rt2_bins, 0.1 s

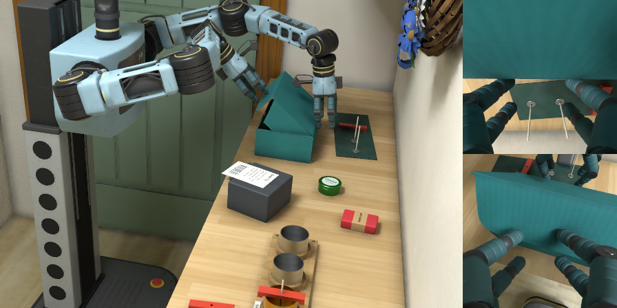R 433 166 141, 66 19 -72, 29 -96 1, 37, tips 19 -26 131, 19 27 132, -19 26 131, -19 -26 131. L 635 166 83, 17 0 -99, 1 100 0, 56, tips 19 36 131, 19 -36 131, -19 -36 131, -19 36 131. Base. Camera 673 -1438 785, -17 87 -47, 98 21 5

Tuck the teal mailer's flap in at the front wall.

0 130 128 126 128 128 128 162 128 128 128 128 128 128 128 128 128 128 128 128 128 128 130 128 128 128 125 128 128 128 128 128 128 128 128 128 128 128 128 128 128 128
